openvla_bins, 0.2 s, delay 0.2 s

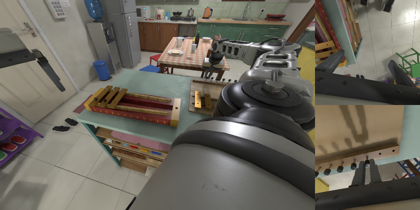R 340 -195 722, 7 51 86, -96 -19 19, 12. L -287 -15 237, 0 71 70, -63 54 -55, 110. Base. Head -51 44. Camera 429, 0 -71 -70

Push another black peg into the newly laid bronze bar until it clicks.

128 121 121 128 128 128 0 128 128 128 128 128 128 255 128 128 128 128 128
